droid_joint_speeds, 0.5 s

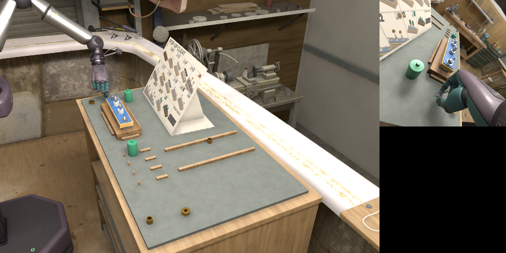R joints -32 48 -35 90 -13 57 111, 550 -43 51, 0 0 -100, -14 -99 0, 4, tips 15 34 124, 15 61 125, 7 44 69, -10 40 61, -21 39 55. Torso joints 706. Base. Camera 275 -1570 792, 36 78 -52, 91 -42 0

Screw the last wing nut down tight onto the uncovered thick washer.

[0.21, -0.48, -0.03, 0.33, -0.39, -0.59, -0.83, 1.00, 0.000, 0.000, 0.000, 0.000, 0.000, 0.000, 0.000, 0.000, -0.009, 0.000, 0.002, -0.007, -0.001, 0.002, -0.004, 0.000, 0.000, 0.000, 0.000]
